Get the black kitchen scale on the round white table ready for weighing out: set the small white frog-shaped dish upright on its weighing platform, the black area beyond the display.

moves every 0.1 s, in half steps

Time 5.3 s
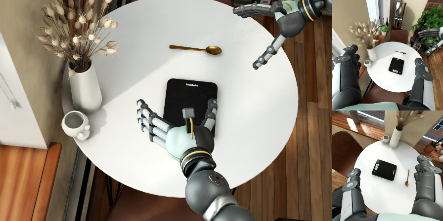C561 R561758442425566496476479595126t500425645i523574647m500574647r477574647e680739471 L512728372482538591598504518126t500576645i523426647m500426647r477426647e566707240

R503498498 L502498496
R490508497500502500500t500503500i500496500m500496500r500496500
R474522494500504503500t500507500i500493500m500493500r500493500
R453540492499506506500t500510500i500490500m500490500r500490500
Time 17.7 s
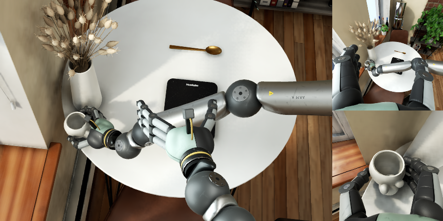C561 R443855426432551552550482585076t500453645i523542647m500547647r477539647e560782412 L512727371482538591598504518126t500576645i523426647m500426647r477426647e566707239

hold
R512488496
R521478492
R534468493
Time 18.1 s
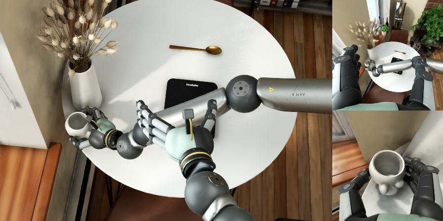C561 R445854425431551552550482584076t500453645i523542647m500546647r477539647e560780416 L511728371482538591598504518126t500576645i523426647m500426647r477426647e566707239

R547466494
R560464499
R574466504
R587468512
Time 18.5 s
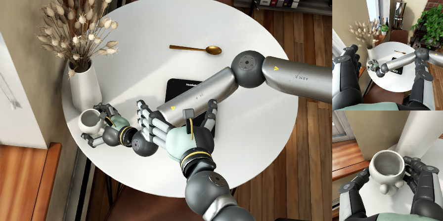C561 R457847425431551552550482585076t500452645i523542647m500546647r477539647e565774432 L512727371482538591598504518126t500576645i523426647m500426647r477426647e566707239

R597472520500502500500e549498583
R600476527
R601482532
R602486534
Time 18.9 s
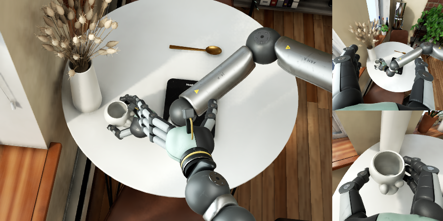C561 R478842431431551552551482584076t500452645i523542647m500546647r477539647e577773450 L512727372482538591598504518126t500576645i523426647m500426647r477426647e566707239

R603490535
R600494537500504500500
R599496540
R599500540
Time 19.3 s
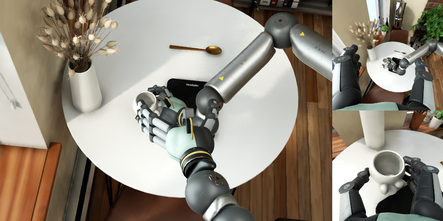C561 R499840439432551552552483584076t500452645i523542647m500546647r477539647e591773463 L512727372482538591598504518126t500576645i523426647m500426647r477426647e566707239

R598502539502502499500
R590506534
R581508531
R569512525
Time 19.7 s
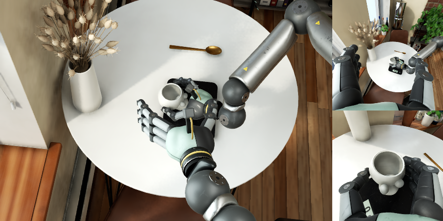C561 R517841446432551553552482583076t500452645i523542647m500546647r477539647e605768472 L512727372482538591598504518126t500576645i523426647m500426647r477426647e566707239

R561514518
R552516512
R542518507
R530520504
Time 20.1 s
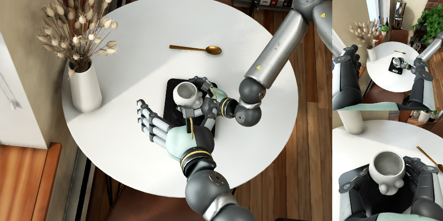C561 R530845450432551553552482583076t500452645i523542647m500546647r477539647e607758474 L512727372482538591598504518126t500576645i523426647m500426647r477426647e566707239

R522518499
R514510500
R507502500
hold
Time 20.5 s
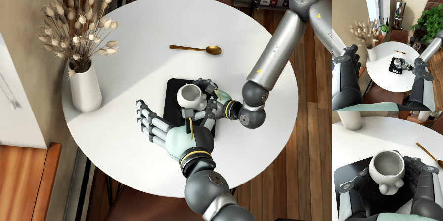C561 R533848450433551553552482583076t500452645i523542647m500546647r477539647e603755473 L512728372482538591598504518126t500576645i523426647m500426647r477426647e566707239

hold
hold
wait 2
R500498497
hold
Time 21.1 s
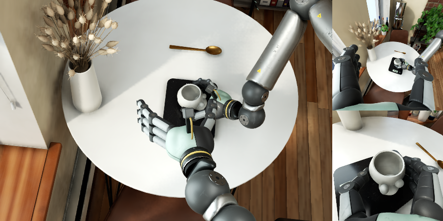C561 R532848450433551553552482583076t500452645i523542647m500546647r477539647e604756473 L512727372482538591598504518126t500576645i523426647m500426647r477426647e566707239

R502498499
hold
hold
R502500499
R502504499
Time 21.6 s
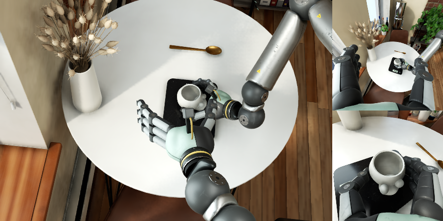C561 R532848450433551554552482583076t500452645i523542647m500546647r477539647e603756473 L512727372482538591598504518126t500576645i523426647m500426647r477426647e566707239

R502508499
R502508499
R502508499
R502508499
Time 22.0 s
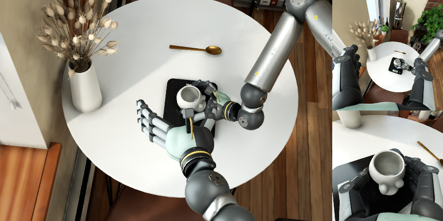C561 R532851450433551554552482583076t500452645i523542647m500546647r477539647e600755471 L512728372482538591598504518126t500576645i523426647m500426647r477426647e566707239

R502496499
hold
hold
R502498499
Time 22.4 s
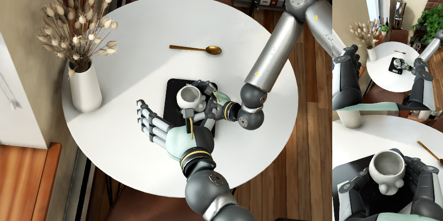C561 R532851450433551553552482583076t500453645i523542647m500546647r477539647e601755471 L512728372482538591598504518126t500576645i523426647m500426647r477426647e566707239

hold
hold
R503498498t500515499i500493499m500487499
Rt500507500i500497500m500494500r500499500
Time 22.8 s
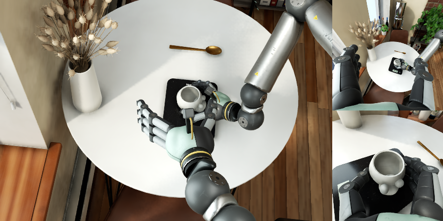C561 R532851450433551553552482583076t500452645i523542647m500546647r477539647e601756471 L512727372482538591598504518126t500576645i523426647m500426647r477426647e566707239

R504498499t500499500i500501500m500501500r500501500
hold
R503498498t500499500i500501500m500501500r500501500
R502498496i500501500m500501500r500501500
